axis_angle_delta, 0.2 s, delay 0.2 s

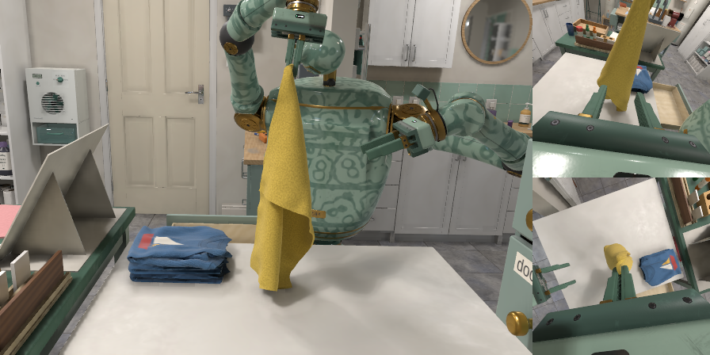R 522 -1 1309, 36 -2 -93, 23 -97 11, 3. L 494 172 1150, 29 -87 -41, -95 -32 1, 50. Base. Camera 1472 258 1346, -92 -29 -26, -31 95 3

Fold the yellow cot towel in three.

right position: -0.3 0.0 0.0; rotation: 0.46 -0.02 -0.89 12.4; gripper: 0.0
left position: 0.0 0.0 0.0
base: 0.0 0.0 0.0
